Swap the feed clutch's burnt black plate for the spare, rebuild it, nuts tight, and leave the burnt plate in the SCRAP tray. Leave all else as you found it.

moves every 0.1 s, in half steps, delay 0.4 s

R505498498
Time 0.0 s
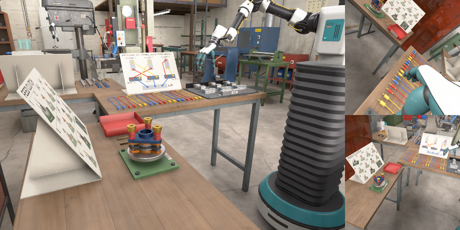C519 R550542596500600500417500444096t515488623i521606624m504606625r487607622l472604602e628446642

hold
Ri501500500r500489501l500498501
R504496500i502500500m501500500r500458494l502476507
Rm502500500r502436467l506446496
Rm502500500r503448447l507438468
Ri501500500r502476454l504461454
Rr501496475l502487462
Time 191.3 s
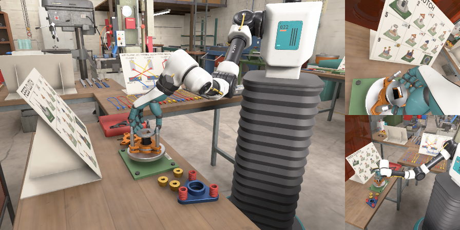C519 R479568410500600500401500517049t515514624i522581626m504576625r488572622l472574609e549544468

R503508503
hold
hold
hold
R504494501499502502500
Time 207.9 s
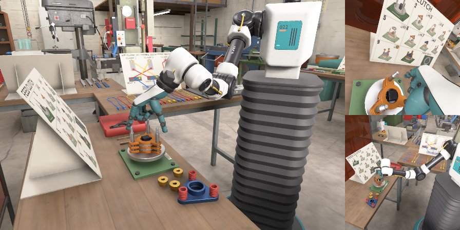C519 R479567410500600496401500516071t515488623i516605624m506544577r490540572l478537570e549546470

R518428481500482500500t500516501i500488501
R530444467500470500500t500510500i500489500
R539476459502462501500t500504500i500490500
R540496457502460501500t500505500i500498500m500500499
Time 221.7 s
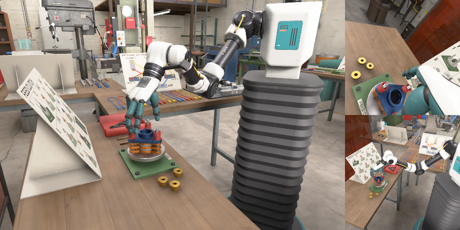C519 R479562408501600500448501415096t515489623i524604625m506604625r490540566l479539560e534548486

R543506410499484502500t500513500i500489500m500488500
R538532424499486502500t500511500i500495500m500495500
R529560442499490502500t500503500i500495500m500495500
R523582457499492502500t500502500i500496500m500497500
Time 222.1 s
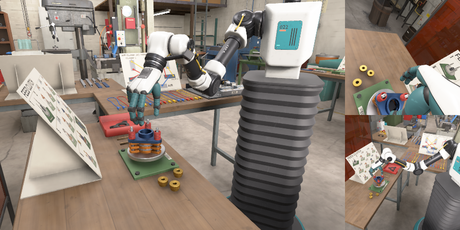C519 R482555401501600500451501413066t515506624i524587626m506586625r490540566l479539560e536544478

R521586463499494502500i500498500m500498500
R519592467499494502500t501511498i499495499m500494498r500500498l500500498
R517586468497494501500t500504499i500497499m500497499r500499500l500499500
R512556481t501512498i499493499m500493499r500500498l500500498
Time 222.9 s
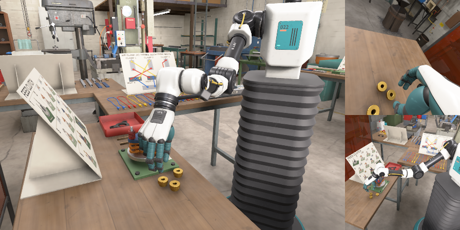C519 R493580377500600501465501406032t516524623i523571625m506571624r490540565l479539559e547539464

Rt500499500
R502506501
R501520503
R502530505
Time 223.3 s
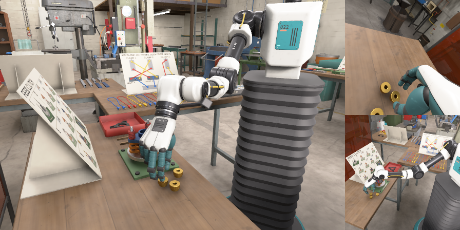C519 R493583376500600500465500406036t515521624i523573626m506573625r490540566l478539559e548539464

R502528505
R503516503
hold
hold
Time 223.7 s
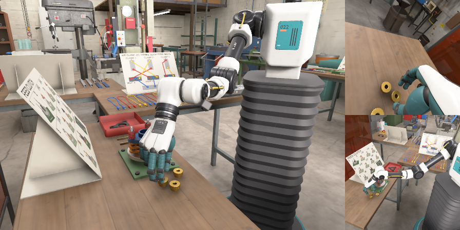C519 R493585376500600500465500406037t515521624i523573626m506573625r490540566l478539560e548539464

hold
R502496501t500505500i500494500m500495500
hold
Ri500494499m500495500
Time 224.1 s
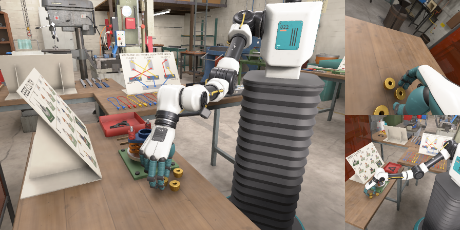C519 R493590377500600500465500406038t515521624i523573626m506573625r490540566l478539560e548540464

Rt500504500i500493499m500495500
Rt500504500m500495500
Rt500504500i500496500m500495500
Rt500499500i500502500m500495500
Rt501503499i500499499m500499499
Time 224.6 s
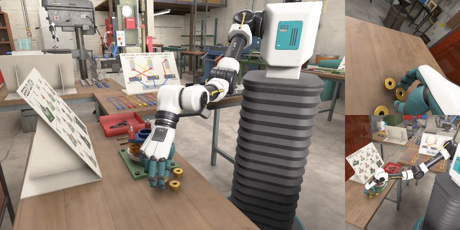C519 R493590377500600500465500406028t515525624i523568626m506568625r490540566l479539560e548540464

Rt501511497i499495498m500496498r500500498l500500498
Rt501517495i499492498m500495497r500500497l501500497
Rt501513497i499494499m500495498
Rt501513497i499493499m500494498r500500497l501501497
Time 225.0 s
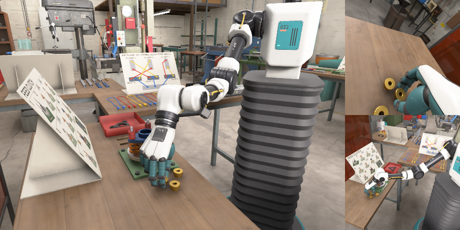C519 R493590377500600500465500406023t515526625i524565625m506564626r490540566l478539560e548540464

Rr500500497
Ri499493498l500500498
Rr500500497l500500498
R504486501
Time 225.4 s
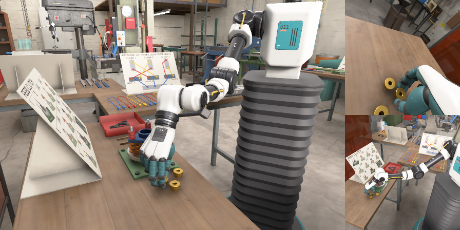C519 R493590377500600500465500406021t515528624i524564625m506564625r490540563l479539557e548540464

R504470501r500501497l500501498
R500446504500498500500
R495428509502496501500
R484414520500490500500t501515496i499492498m500493497r500501498l500501498
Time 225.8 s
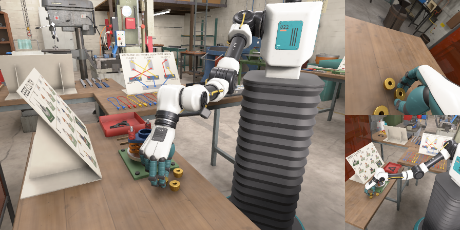C519 R493590377500600500465500406020t515528624i524564625m506564625r490540560l479540554e548540464

R472408534500482500500t502517495
R460408549500476500500t502519494i499490497m499491496
R451410556500472500500r499502499
R445424565501468498500
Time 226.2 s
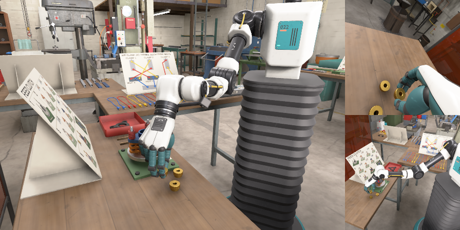C519 R493581378500600500466500406021t515528624i524564625m506563625r490541558l479541553e547539464

R439440571501464498500m500492497
R438464573500464500500
R441490570500466500500
R457506552500474500500
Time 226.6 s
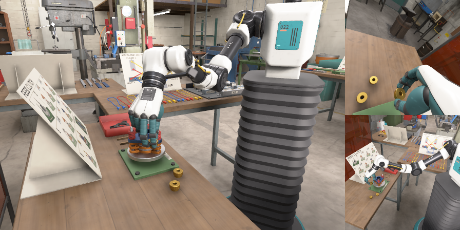C519 R485563386499600500481500402020t515529624i524564625m506563625r490542556l478542551e537537469

R479502526
hold
R506496500
hold
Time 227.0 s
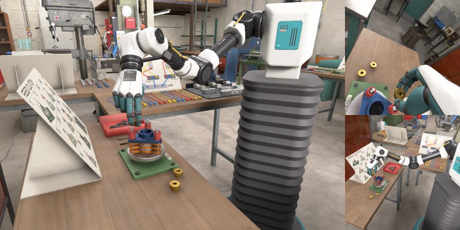C519 R472556400500600500506500400020t515529624i524564625m506563625r490543556l478542551e523530477

R503500503
R501504503
R501510503
R504510501
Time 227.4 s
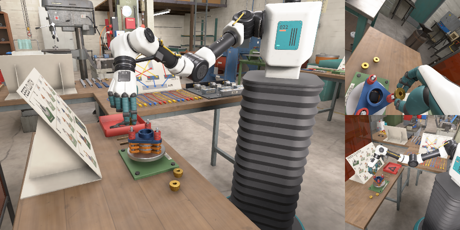C519 R469557403500600500511500401020t515529624i524564625m506563625r490543556l478542551e521529479

R504510500
R504508500
R504506501500514500500
R504502501500542500500
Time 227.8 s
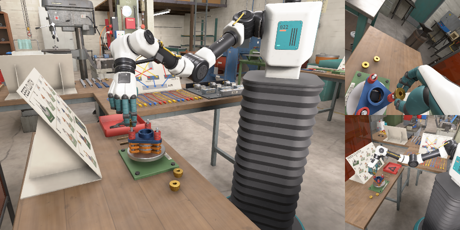C519 R469559403500600500511500401020t515529624i524564625m506563625r490543556l478542551e521529479

R504498501500564500500
R504498501500574500500
R504500501500576500500
R504498500500574500500
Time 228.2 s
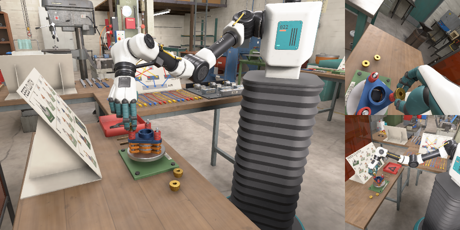C519 R469561403500600500508500400019t514529624i524563625m506563625r490543556l478542551e522531480

R504498500502558501500
R504498500502532501500t505518495
R504498501
hold
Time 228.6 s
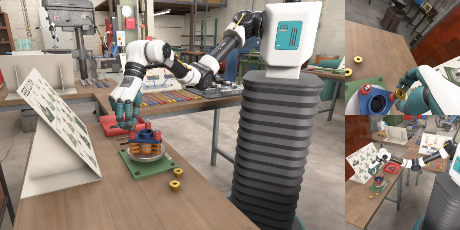C519 R469561403500600500461500408019t513529624i524563625m506563625r490543556l478542551e528539482

hold
Rt502510498i499495499m500496499
Rt499500500i500499500m500499500
Rt500498500i500502500m500502500
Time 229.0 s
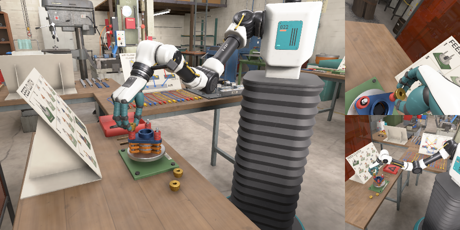C519 R469561403500600500438500422019t514529624i524563625m506563625r490543556l478542551e532542479

Rt500496500i500504500m500504500
Rt501493500i500508500m500508500r500499502l500499501
Ri499508500m500509500r501497503l501497503
Rt501497500i499505500m500505500r500498506l501498505
Rr500499504
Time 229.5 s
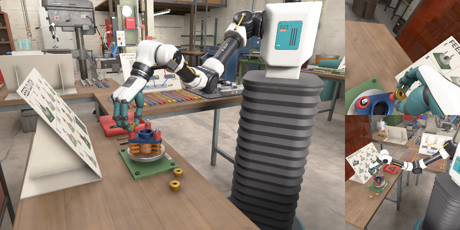C519 R469561403500600500438500422023t513527624i525565625m506565625r490543556l478542551e532542479

Rr500500503l500500502
Rr500500502l500500503
Rr500500502
Rr500500502l500500503
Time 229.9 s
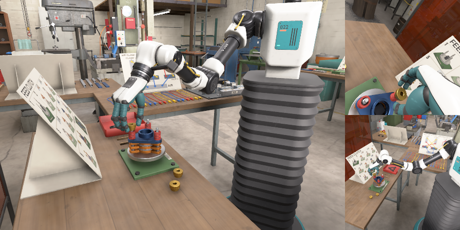C519 R469562403500600500438500422037t514521624i524572625m506573625r490540560l479539554e532542479

Rr500500502
Rr500500502
Rr500500502l501500501
hold
hold
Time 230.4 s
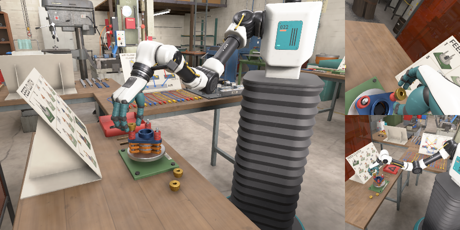C519 R469562403500600500438500422036t515521624i524572625m506573625r490541564l478539559e532542479

R471496502
R449494500
R473494487
R522496472
R551496462
R564496462t506501500
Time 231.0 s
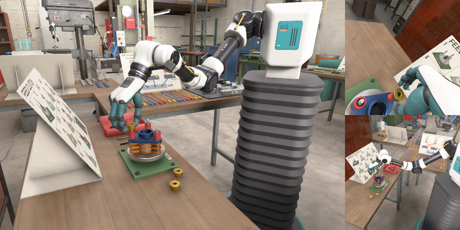C519 R465562403500600500438500422036t515521624i524572625m506573625r490541566l479539560e531541479

R574496492t512507501
R568498528t511511500
R520498555t502503500
R466496560t499500500
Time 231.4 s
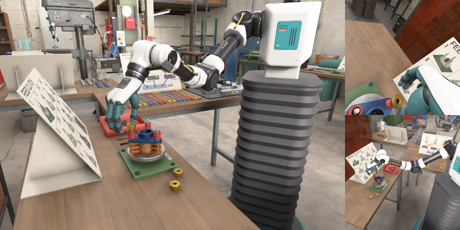C519 R467561399500600501438501422045t505513624i524572625m506573625r490541566l479539560e532538475

R437496557
R430500554m498493499
R440500511m499490498
R460496459i498492499m500497499
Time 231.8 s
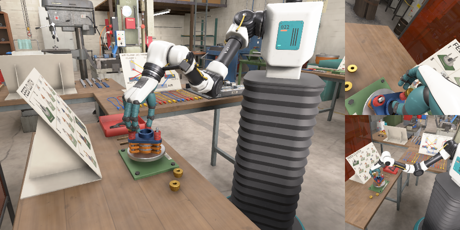C519 R476561403500600500438500421036t517522624i524572625m507575626r490541566l479539560e537545479

R501494436i500498500m500499500
R537496443m500501500
R553496456
R559496463m500501500
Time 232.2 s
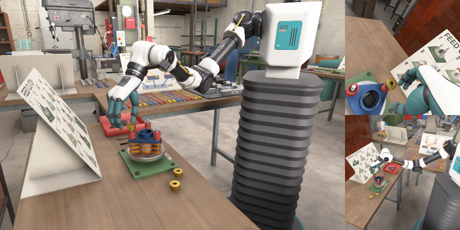C519 R463562409501600500438500422036t515522625i524573625m506572625r490541566l479539560e528542485

R569496492t512508500
R563496531t508509499
R520498555t501502500
R469496559
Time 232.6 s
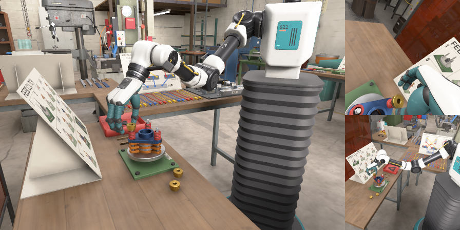C519 R468562399500600501438501422044t506513624i524572625m506572625r490541566l479539560e532538475

R437496557
R427498556m498494499
R437500512t499500500m498489498
R459498461i498492499m500497500
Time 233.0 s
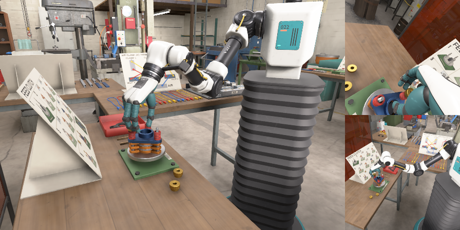C519 R477562403500600500438500421036t517522624i524572625m507574625r490541566l479539560e537545479

R501494436
R537494443i499500500m500501500
R553496456i500501500m500501500
R559494465t506502500
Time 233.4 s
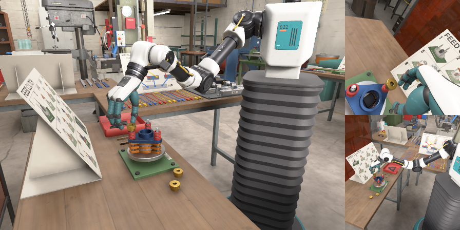C519 R463562409501600500438500422036t515521625i524573625m506571625r490541566l479539560e528542485

R567496492t512508500
R563496531t508509499
R520498555t502502500
R468496561t499500500
